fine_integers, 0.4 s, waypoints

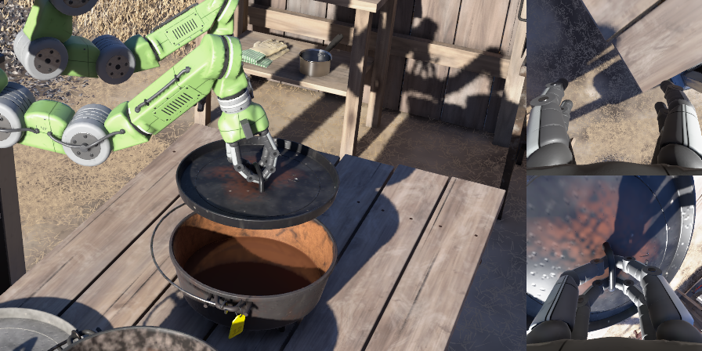R 654 -6 212, 31 14 -94, 74 59 33, 0, tips 18 -8 146, 18 1 144, -18 2 145, -18 -7 147. L 328 506 71, 4 0 -100, -57 -82 -3, 126, tips 18 74 147, 18 -74 147, -18 -74 147, -18 74 147. Camera 1205 -1366 1091, -32 79 -52, 91 40 5
65421,-581,21240,12779,25969,3938,0,1821,-845,14563,1842,84,14413,-1842,208,14458,-1842,-711,14683,32796,50616,7104,-29814,9370,-538,12610,1842,7400,14657,1842,-7408,14653,-1842,-7408,14653,-1842,7408,14653

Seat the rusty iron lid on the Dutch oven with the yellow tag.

68715,-8812,21580,14682,24625,3578,0,1825,1954,12664,1842,-3327,11574,-1842,-3359,11517,-1842,3373,11460,32663,50617,7162,-29795,9362,-572,12610,1842,7400,14657,1842,-7408,14653,-1842,-7408,14653,-1842,7408,14653
